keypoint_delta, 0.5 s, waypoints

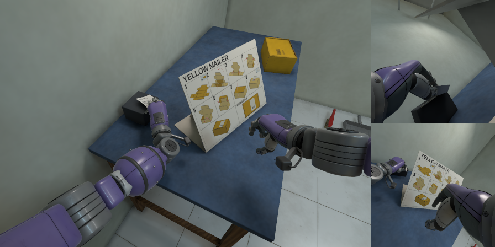R 201 420 312, -10 97 23, -20 -24 95, 25, tips 15 20 124, 15 74 126, 6 44 74, -10 41 66. L -109 496 539, -24 50 83, 13 87 -48, 0, tips 17 -43 123, 22 -53 125, 4 -52 124, -12 -47 121. Base. Head 0 48. Camera 591, 0 74 67, 100 0 0

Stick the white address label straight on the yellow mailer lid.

R500500500500501497499499505t500501500i500500500m500500499r500500500 L512452483t501484493i498512495m500505497r500500500 B500500500
